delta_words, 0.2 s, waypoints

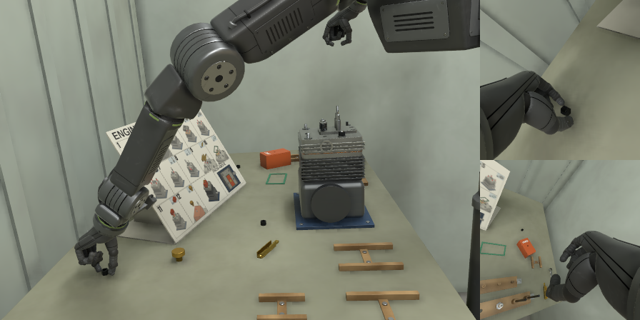R 292 46 1318, 0 100 0, -70 0 71, 14, tips 14 20 91, 14 57 92, 5 37 62, -8 34 56, -18 32 50. L -316 430 776, 0 100 0, 91 0 -42, 12, tips 13 -22 104, 13 -56 105, 5 -37 62, -8 -33 56, -18 -33 50. Base. Camera 1184, -2 27 96, 100 8 0

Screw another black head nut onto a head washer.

R right 0 open 1t500500500m500500500l500500500 L down 2 open 1t500500500i500500500m500500499r500500500l501500499 B500500500
